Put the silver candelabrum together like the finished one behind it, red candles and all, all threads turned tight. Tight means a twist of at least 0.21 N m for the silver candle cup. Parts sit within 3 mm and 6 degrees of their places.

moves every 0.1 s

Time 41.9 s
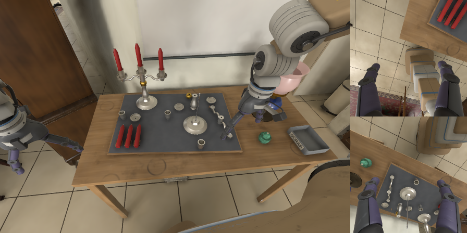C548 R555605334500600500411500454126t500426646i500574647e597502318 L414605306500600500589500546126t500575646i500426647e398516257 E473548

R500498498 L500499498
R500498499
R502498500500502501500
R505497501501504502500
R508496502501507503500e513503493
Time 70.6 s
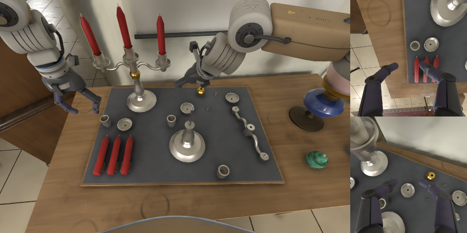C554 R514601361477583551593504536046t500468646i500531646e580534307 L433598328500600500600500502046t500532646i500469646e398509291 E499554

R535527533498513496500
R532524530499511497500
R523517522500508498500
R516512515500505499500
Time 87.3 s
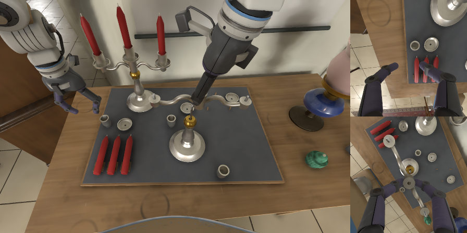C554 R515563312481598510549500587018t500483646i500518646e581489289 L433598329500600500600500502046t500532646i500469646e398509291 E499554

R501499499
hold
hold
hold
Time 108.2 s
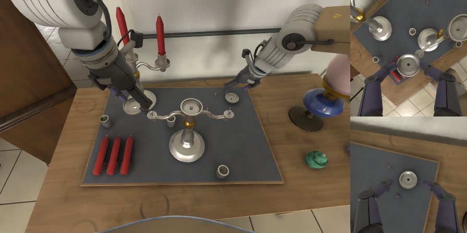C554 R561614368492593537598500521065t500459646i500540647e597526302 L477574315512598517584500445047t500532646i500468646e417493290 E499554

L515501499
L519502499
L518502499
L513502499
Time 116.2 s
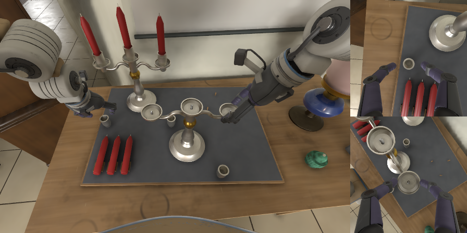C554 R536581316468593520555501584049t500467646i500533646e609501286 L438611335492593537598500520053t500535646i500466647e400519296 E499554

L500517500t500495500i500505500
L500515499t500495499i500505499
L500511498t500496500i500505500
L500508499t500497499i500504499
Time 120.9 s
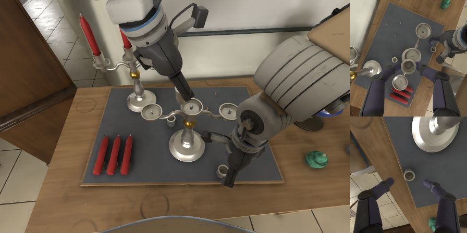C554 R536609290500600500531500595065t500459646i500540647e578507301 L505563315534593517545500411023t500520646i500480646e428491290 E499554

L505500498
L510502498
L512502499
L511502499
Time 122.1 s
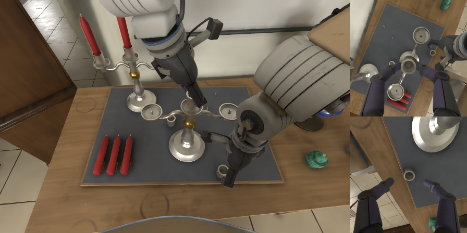C554 R536609290500600500531500595065t500459646i500540647e578507302 L511568315534593517545500411023t500520646i500480646e434493291 E499554

hold
hold
hold
R500504500t500511500i500489500 L500499499500500501500
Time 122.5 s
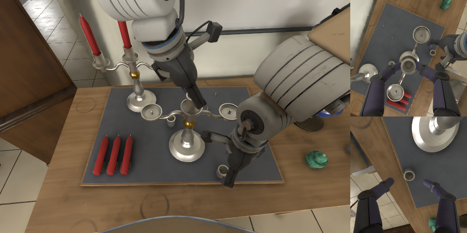C554 R536609290500600500531500595064t500459646i500540647e578507301 L511569315534593517545500411023t500520646i500480646e434494292 E499554

R500511500t500503500i500495500
R500515500t500504500
R500517500t500505500i500495500
R500516500t500503499i500496499
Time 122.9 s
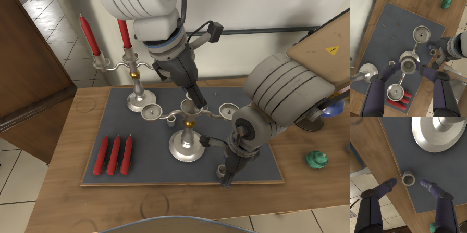C554 R536616290500600500531500595049t500467646i500533647e577513304 L511569315533593517545500411023t500520646i500480646e435494292 E499554

R500513499t500506499i500491499
R500509499t500502500i500498500
R499505499t500505499i500495499
R499502499t500501500i500499500
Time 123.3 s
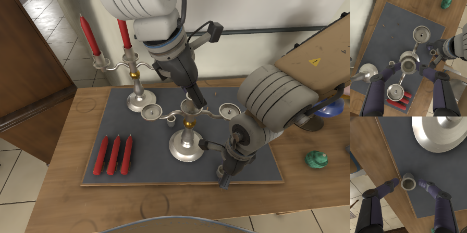C554 R536620290500600500531500595039t500472645i500527646e576517305 L511569315533593517545500411023t500520646i500480646e435494292 E499554

Ri500501500
Ri500502501
Rt500499501
Rt500504501i500496501 Lt500493498i500509498
Ri500495500 Lt500498499i500503499
Rt500505500i500495500 Lt500501500i500499500
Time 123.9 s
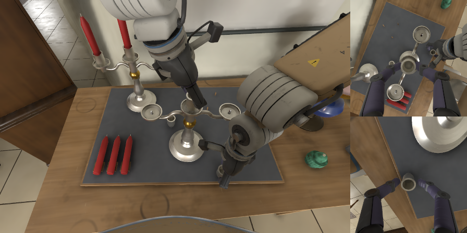C554 R536620290500600500531500595035t500474646i500526647e576517305 L511569315533593517545500411024t500520646i500480646e435494292 E499554

Rt500506500i500494500 Lt500503500i500497500
Rt500506500i500495500 Lt500505500i500495500
Rt500506500i500495500 Lt500509500i500492500
Rt500502499i500498499 Lt500507500i500494500
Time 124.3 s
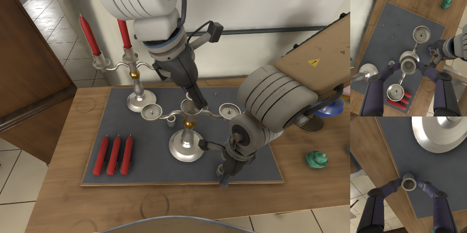C554 R536620290500600500531500595026t500479647i500522647e576517305 L511569315533593517545501411034t500526646i500475647e435494292 E499554

Rt500504498i500493498 Lt500504500
R500499499t500507497i500488496
Rt500509497i500486495
R500497499t500509497 L499497498
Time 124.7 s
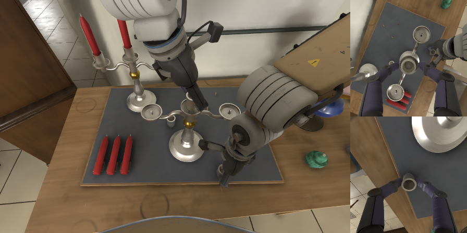C554 R536620290500600500531500595024t500480646i500520646e576517305 L511569315533593517545500411042t500530646i500471647e435494292 E499554

R500487499500501500500 L499490499
R500473499500503500500 L500484500500499499500
R499457498500510500500e510464485 L502485504497495499500
R499444498500517500500e514455478 L505491511494488499500
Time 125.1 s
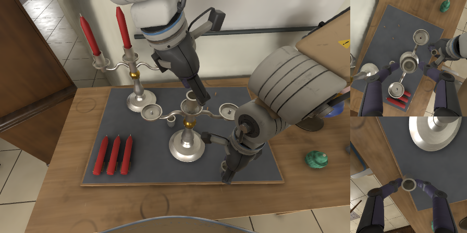C554 R536609290500600500538500593024t500480646i500520646e579508302 L512564316533593517548498412042t500530646i500471647e435492290 E499554

R499437499500523500500e519455473 L509506520490477498500
R500434501499526500500e521459469 L512520526486467497500
R500438508499524500500e519468470 L511528526483460497500
R500443517499520500500e513475474 L507531524481455497500
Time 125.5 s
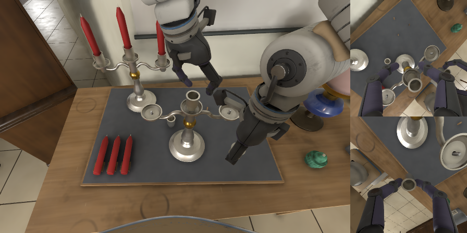C554 R536583292499600501567500574024t500480646i500520646e587490289 L516571326530595511581481444042t500530646i500471647e445500294 E499554

R500457529499512499500 L500531518482454498500
R500469537 L494531515483454499500
R500483533 L489530511484455500500
R500492525 L485530508484455501500
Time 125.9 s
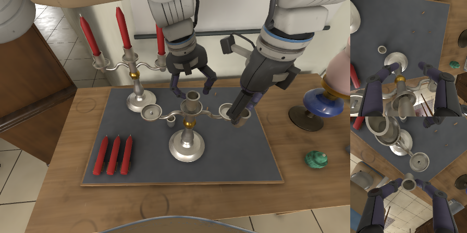C554 R537569306500600499575501567024t500480646i500520646e587486285 L514585333526596504596474514042t500530646i500471647e451512299 E499554

R500497517501500500500 L482531506484453501500e500524508
R500498510 L479530504485454502500e496521507
R500498505 L476531503485455503500e493520507
L475531501486459504500e494519506
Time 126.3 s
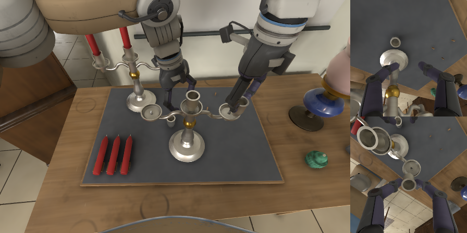C554 R537569312500600500575500567024t500480646i500520646e585486285 L506599336522597498564487576042t500530646i500471647e449521302 E499554

L478525500490469503500e491514505
R499499498 L482518499494479503500e493513504
L487511499496487502500e496509503
L492506498498493501500e498506501
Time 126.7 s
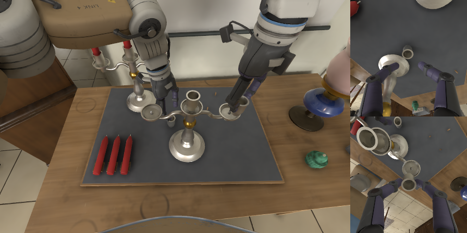C554 R537569312500600500575500567024t500480646i500520646e586486285 L498608336520598494534499594042t500530646i500471647e446527304 E499554

L496503498
L498500498500499500500
hold
hold
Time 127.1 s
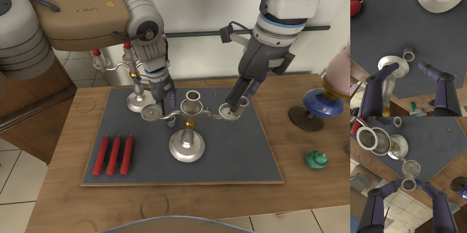C554 R537569312500600500575500567024t500480646i500520646e585486285 L497609336520598494531500595042t500530646i500471647e445528304 E499554

hold
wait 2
R498500502
R497501506
R496502507500500499500
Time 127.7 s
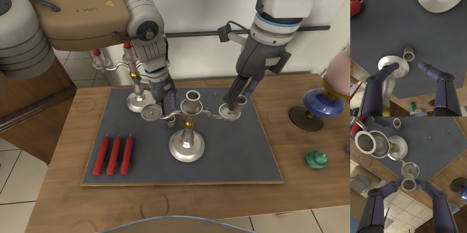C554 R537569314500600500575500567024t500480646i500520646e584486286 L497609336520598494531500595042t500530646i500471647e445528304 E499554

R496503506
R497502505
R499502503
R499502500
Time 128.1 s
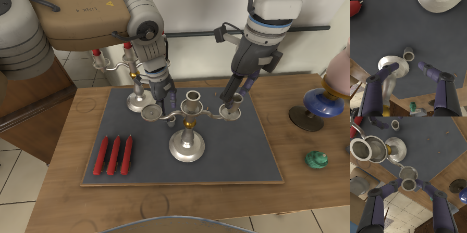C554 R536571316501600500575500567024t500480646i500520646e582487288 L497609336520598494531500595042t500530646i500471647e445528304 E499554

R499502499
R499502498
R500503498
R500504499
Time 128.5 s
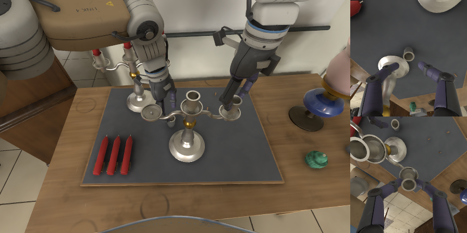C554 R536573316501600500575499567024t500480646i500520646e582488288 L497609336520598494531500595042t500530646i500471647e445528304 E499554

R500505499
hold
hold
hold
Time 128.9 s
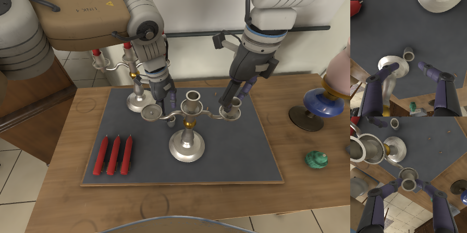C554 R536574316501600500575500567024t500480646i500520646e582489289 L497609336520598494531500595042t500530646i500471647e445528304 E499554

L499508499
L499517499
R499499499 L498520499
L498520499
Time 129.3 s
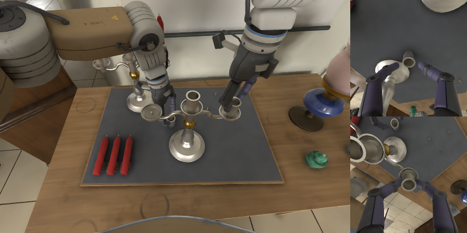C554 R536574316501600500575499567024t500480646i500520646e582489289 L497616336520598494531500595042t500530646i500471647e445531304 E499554

L499516499
L499511498
hold
hold
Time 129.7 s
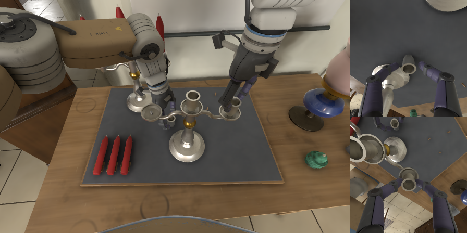C554 R536574316501600500575499567024t500480646i500520646e582489289 L497620336520598494531500595042t500530646i500471647e446535304 E499554

hold
Rt500505498i500494498 L499499499t500495500i500505500
Rt500499500i500499500
Rt500498500i500502500 Lt500495500i500505500
Rt500496500i500504500 Lt500495500i500505500
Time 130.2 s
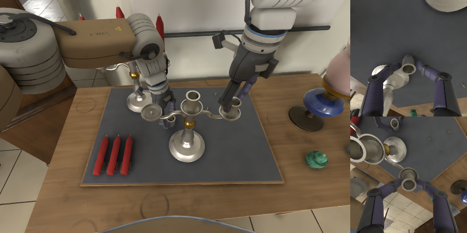C554 R536574316501600500575499567028t500478646i500522647e582489289 L497620337520598494531500595032t500524646i500476647e446535304 E499554

Rt500492500i500508500 Lt500495500i500505500
Lt500495500i500505500
Lt500499500i500501500
Ri500501500 Lt500497499i500505498
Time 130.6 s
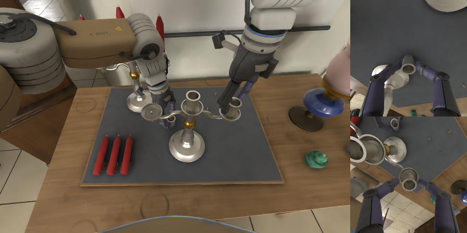C554 R536574316501600500575500567042t500471646i500529647e582489289 L497620337520598494531500595027t500521646i500478647e446535304 E499554

Lt500494497i500510496
Lt500491497i500513495
R499493498 L499493498i500512496
R499483498 L499485498
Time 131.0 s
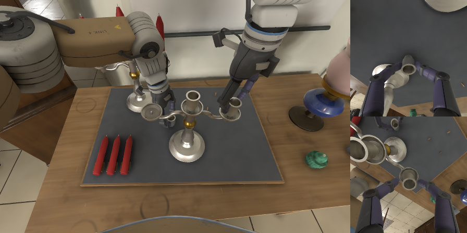C554 R536572316501600500575500567042t500470646i500529647e582489289 L497619336520598494531500595024t500520646i500480646e445534304 E499554

R498473497 L493475498500502500500
R496464495 L482466499500504500500
R494464494 L469463499500505500500
R493472494e488486486 L457464499500507501500e467470498
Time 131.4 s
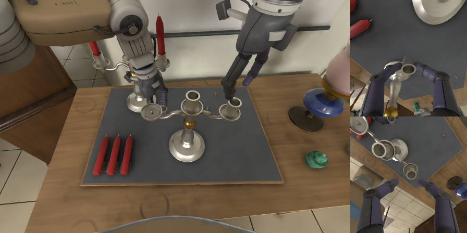C554 R534559314500600500575500567042t500470646i500529647e580482283 L488605337519598493537499593024t500520646i500480646e438526305 E499554

R494481494e489488487 L451464499500510501500e465468494
R496488495e492492491 L448466499499511500500e467469491
R498493497e494496495 L454466496499511500500e473469488
L464464492500511501500
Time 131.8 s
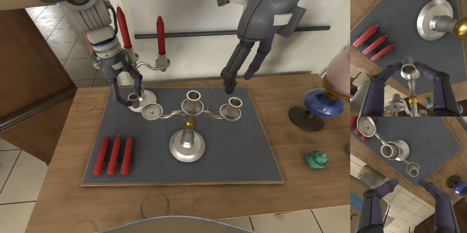C554 R533554313501600500575499567042t500470646i500529647e578478278 L468590336518598490551499586024t500520646i500480646e422512301 E499554

L480463486500511501500
L498462480499510501500e501470485
L517464475499510501500
R501499498 L532466471499510500500
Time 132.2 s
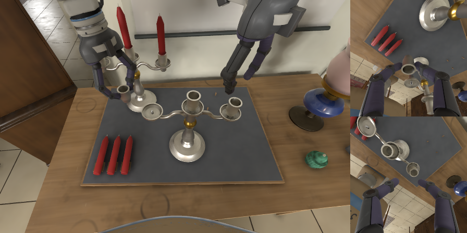C554 R533554313501600500575499567042t500470646i500529647e578478278 L469575327515598488564500577024t500520646i500480646e420499294 E499554

L541469470499510500500e527479489
L545473469499510500500e532480488
L540482473500508500500e527488492
L530492479500505499500e519497498
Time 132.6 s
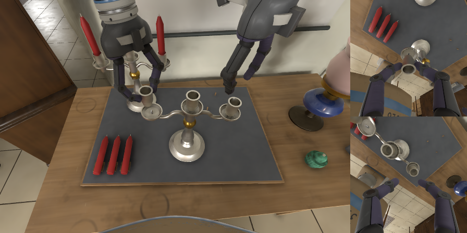C554 R533554313501600500575499567042t500470646i500529647e577478278 L486566316513598486573500568024t500520646i500480646e431491290 E499554

L518500486499503499500e511502501
L508506493
L503507497
L501506498
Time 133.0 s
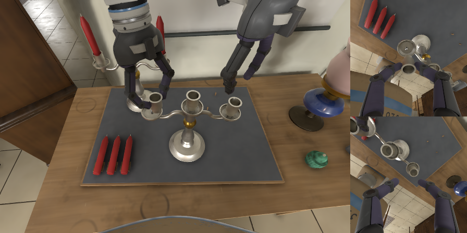C554 R533554313501600500575499567042t500470646i500529647e577478278 L490568313514598485574500567024t500520646i500480646e434492290 E499554

L500504498
hold
L499499499
hold
hold
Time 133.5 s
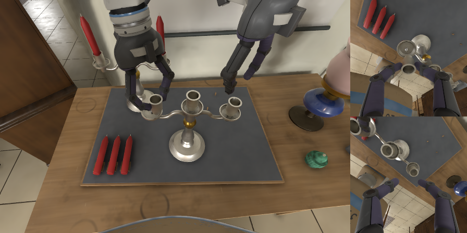C554 R533554313501600500575499567042t500470646i500529647e578478278 L490569313514598485574500567024t500520646i500480646e434493291 E499554

hold
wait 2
L497499501
L494501503
L492501503
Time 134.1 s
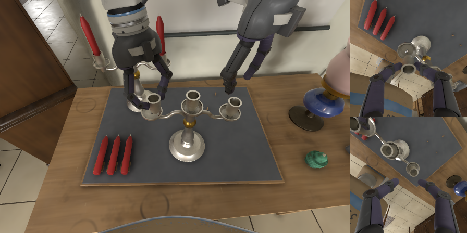C554 R533554313501600500575499567042t500470646i500529647e577478278 L488570314514598485574500567024t500520646i500480646e433493291 E499554

L492501503
L494501502
L496502501
L498502500
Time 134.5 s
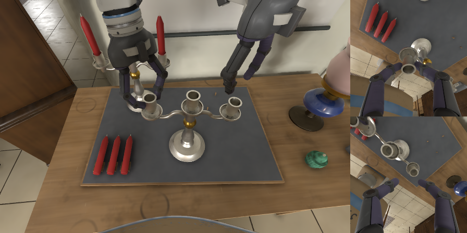C554 R533554313501600500575499567042t500470646i500529647e578478278 L486571316514598485574500567024t500520646i500480646e432494292 E499554

L499502499501500500500
L500503499
L500503498
L500503498
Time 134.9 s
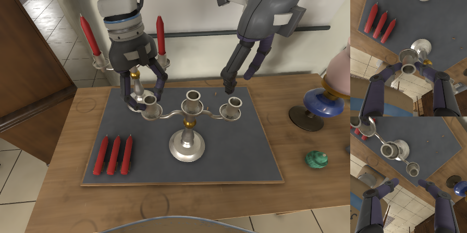C554 R533554313501600500575499567042t500470646i500529647e578478278 L486572316514598485574500567024t500520646i500480646e431494292 E499554

L500503499
L500503499
L500502499
L500500499500500499500
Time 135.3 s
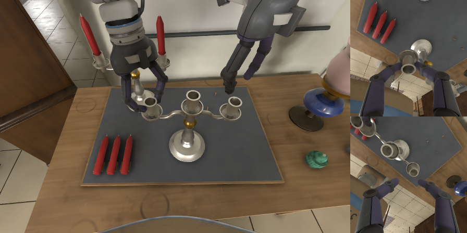C554 R533554313501600500575499567042t500470646i500529647e578478278 L486574316514598485574499567024t500520646i500480646e431495293 E499554

hold
L500499498
hold
Lt500494498i500509498
Lt500498499i500503499
Lt500501500i500499500
Lt500503500i500497500
